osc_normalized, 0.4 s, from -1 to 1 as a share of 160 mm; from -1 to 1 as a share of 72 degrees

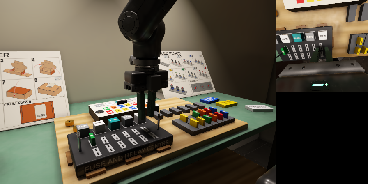R 431 175 97, 0 0 -100, -3 -100 0, 20. Camera 71 415 270, 83 -50 -25, -51 -86 0

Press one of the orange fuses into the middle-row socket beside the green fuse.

[0.000, -0.555, 0.000, 0.000, 0.000, 0.000, 0.64]
